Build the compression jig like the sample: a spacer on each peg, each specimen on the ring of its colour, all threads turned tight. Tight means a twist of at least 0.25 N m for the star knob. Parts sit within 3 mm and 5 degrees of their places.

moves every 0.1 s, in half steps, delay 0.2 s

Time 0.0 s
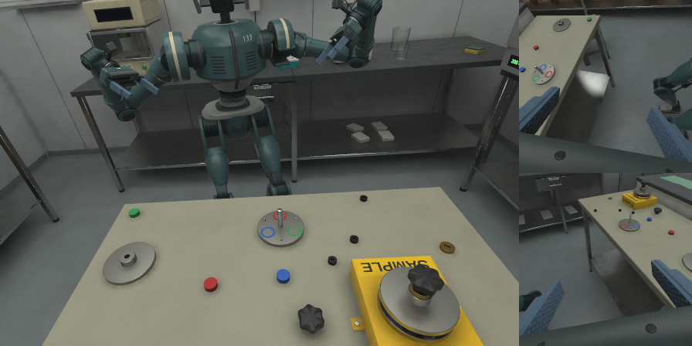C535 R402572472579544457463478409110e348608539 L547562491431564465487536592110e596577565

hold
B502501499
B509504496
B518508493
B527512490
B535515486
B542518483
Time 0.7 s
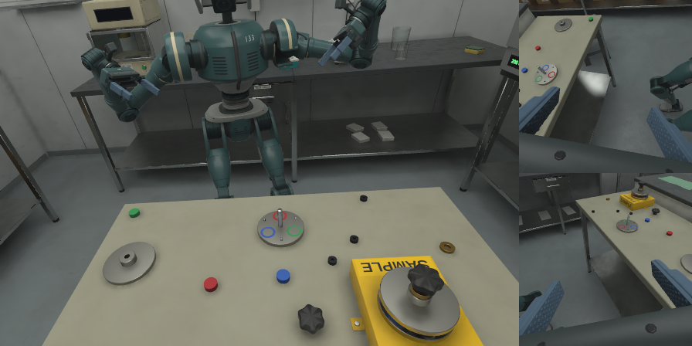C535 R404572469578544456462478410110e351608537 L549562485431564466488537592110e599577560

B549521481
B554522479
B557524477
B560525476
B561526476
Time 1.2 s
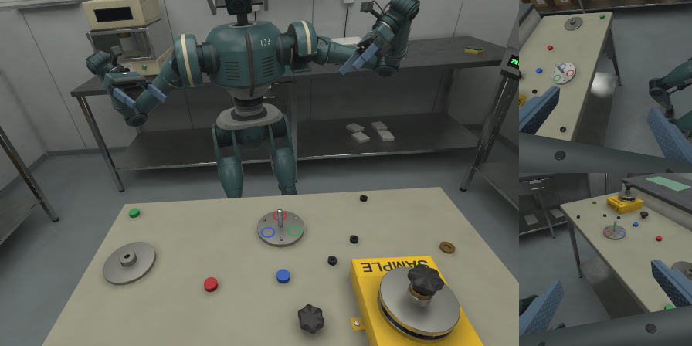C535 R414572450575544451456478413110e364608523 L560562456429564471495536593110e614577529

B562526476
B560525476
B557524478
B554523479
B549520481
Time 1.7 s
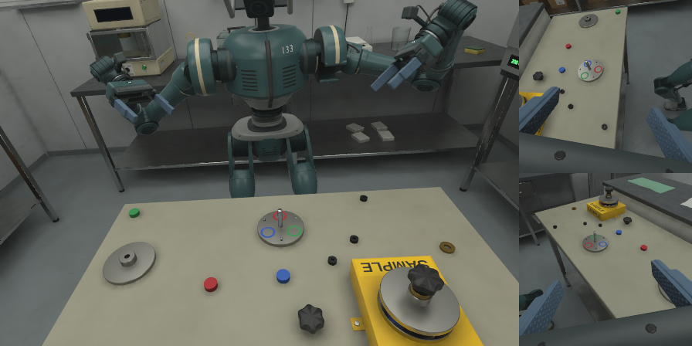C535 R425572426570545444448478418110e382608503 L570562418426564478504536593110e631577486

B541517483
B535515486
B527512489
B518508493
B509504496
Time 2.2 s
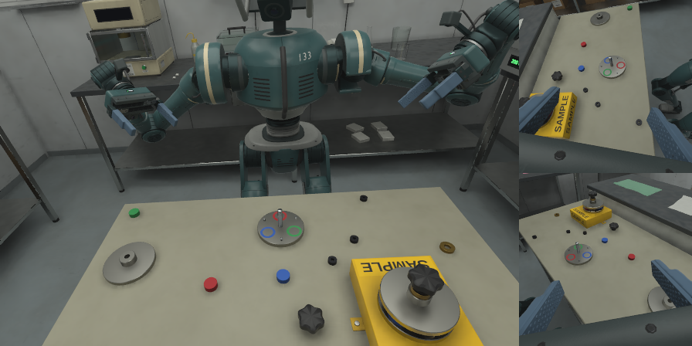C535 R431572408566545440442479421110e394608486 L576562390425564483510536593110e641577452

hold
hold
hold
hold
hold
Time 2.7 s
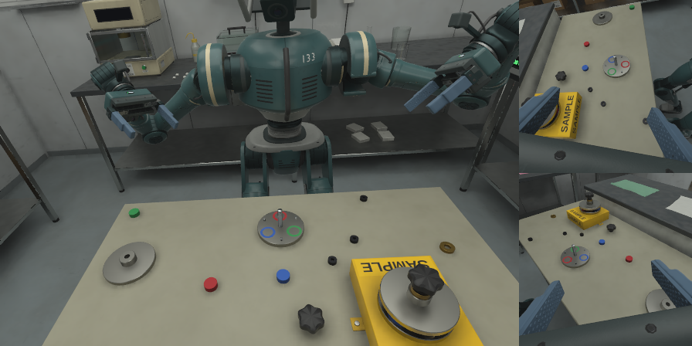C535 R432572405566544439442478422110e396608483 L576562386425564484511536593110e643577445

R513504494500500500460 L497512505503498499460
R529508487502502501460 L493526512503494499460
R549518476504502500460 L489546519507486500460
R567526466506502501460 L487564525513480498460
R575532461508504502460 L484572527515478495460
R573532460508506502460 L483570525515476495460e510492550
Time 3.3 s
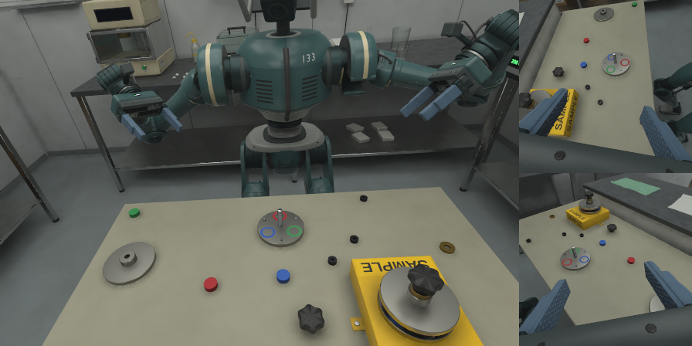C535 R438574402565546439441480422089e396607483 L575568389426565481506533594087e645577452

R576534452508506502465 L486570524516474496467e502520539
R578536444508506502500 L487572525518472497500
R559530456506504501500 L490558520514478497500
R534518478504504500500 L494534510508488498500
R522510490 L496520507505492499500
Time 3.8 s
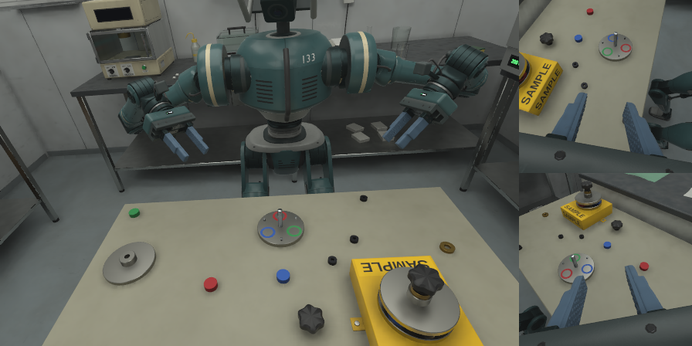C535 R459584389560553440438484423044e385590474 L570588396434571474483519597042e648578466

R521508492502502501500 L496518507504494500500
R520510491504502500500e488440481 L497518505504494500500
R520510491e495462478 L497518505505494499500
R518510490502502501500e504498470 L497518505504494498500
R518508490502502501500e512538465 L496518507504494498500
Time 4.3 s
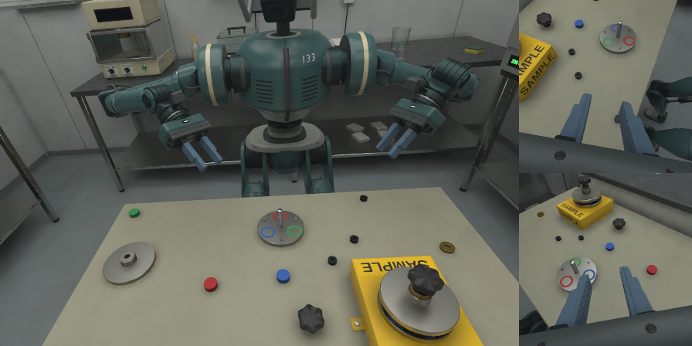C535 R467588384559555441436487424036e381573467 L569595398437573472474514596036e647582468

R531514488504502500500e526576445 L495526509505490499500
R554526484508504502500e548602412 L491550515513482498500
R575534475510506503500e571602389 L489568522515476498500
R583536466511508504500e587584387 L488576523514476497500
R588540459511508504500e593564395 L489572522513478498500
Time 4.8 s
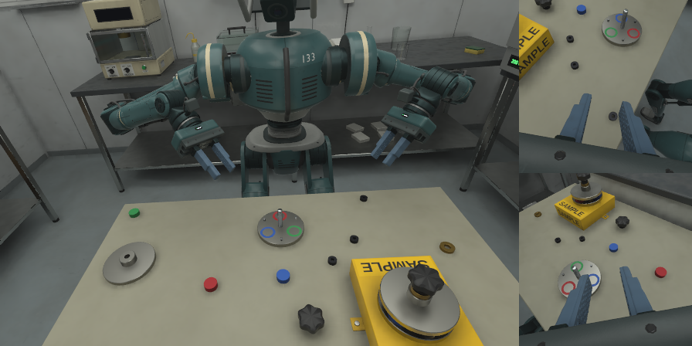C535 R476592381557558442434489425036e387587453 L567603401441576471465508593036e646585471

R587540457510508503500 L493554515510486499500
R586542458511508502500 L495534509505492499500
R584542457512508503500 L498516503
R585544456512506503500
R585544456510506503500
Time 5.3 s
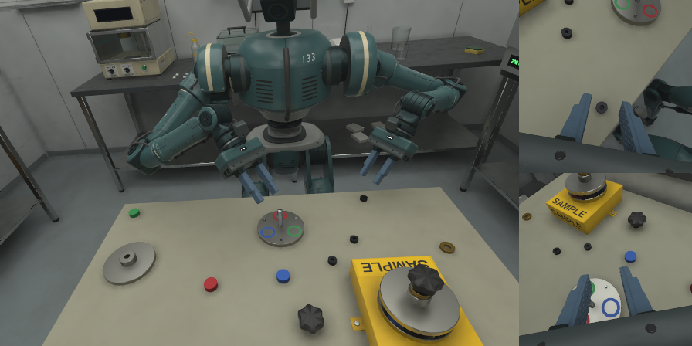C535 R500603370550566444429494429036e412604426 L565619405448580470450500586036e644590476

R582544456508506502500
R576540459507504500500
R567536463507504500500
R550528472504504500500 L500500500
R531518484
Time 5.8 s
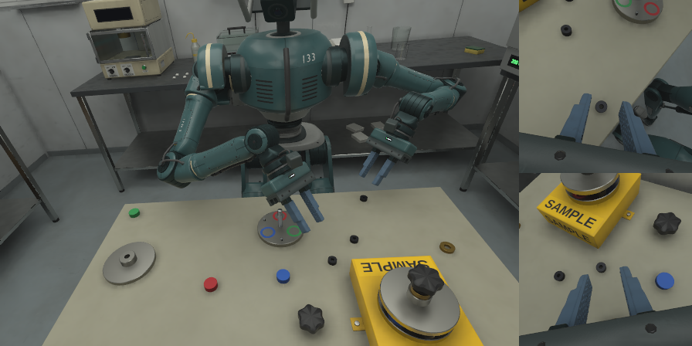C535 R523615358545573449426499433036e436607414 L565620405448580469449500586036e644590476

R511510493
hold
hold
R500500500
hold
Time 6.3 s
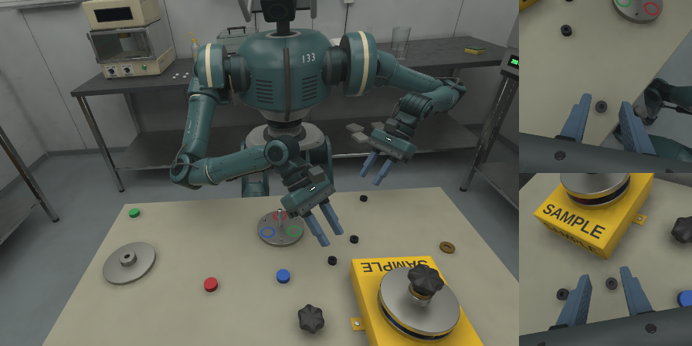C535 R531619354544574449425500434036e444608412 L565620405448580470449500586036e644590476

hold
R502508497
R506522490
R507542488
R505562491
R503560495
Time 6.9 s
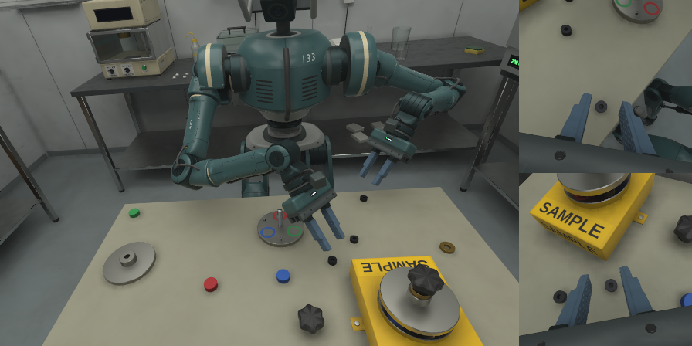C535 R532623353544574450425500434036e445608412 L565620406448580470449500586036e644590476

R501544498
R500522500
hold
hold
R500498500500500500476
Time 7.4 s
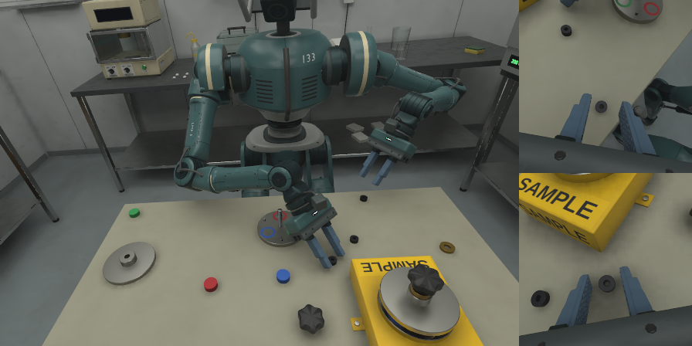C535 R533635352544574449425500434036e445612415 L565620405448580470449500586036e644590476

hold
hold
R500500500
hold
hold
hold
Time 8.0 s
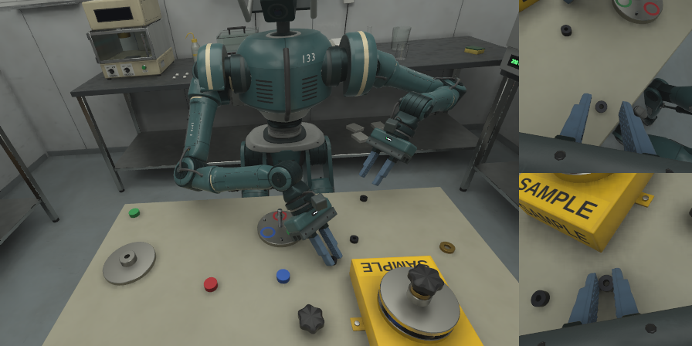C535 R533634352544574449425500434018e445612415 L565620405448580470449500586036e644590476

R500500500500500500490
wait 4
R497490501
R493476503
R478462513500492500500
R463454522500482500500
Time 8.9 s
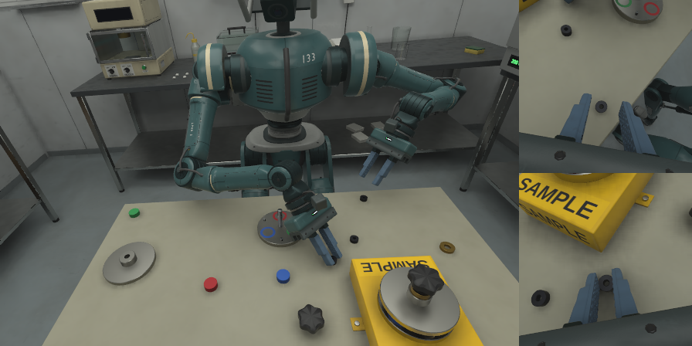C535 R532634352544574449425500434018e444612415 L565620405448580470449500586036e644590476

R449458530502474501500
R442466535502470501500
R436480536500468500500
R435494538500468500500
R437508539502472501500
